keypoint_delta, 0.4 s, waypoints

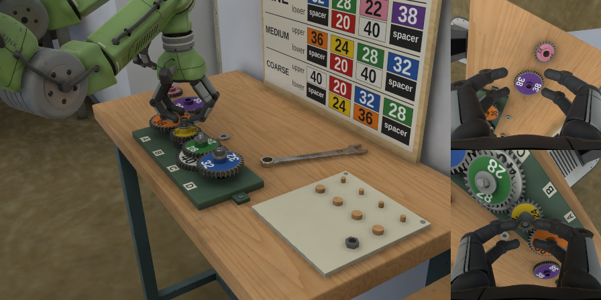R -105 403 900, 0 100 0, -97 0 24, 22, tips 18 -19 131, 18 19 131, -18 19 131, -18 -18 131. L -185 360 1155, 0 100 0, 65 0 76, 55, tips 18 35 135, 18 -36 135, -18 -35 135, -18 35 135. Base. Camera 466, -3 47 88, 100 7 0

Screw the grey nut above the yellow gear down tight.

R484500495488501535514500465t500501500i500500500m500499500r500500500 L500500500503500504497500497t500500500i500500501m500500500r500500500
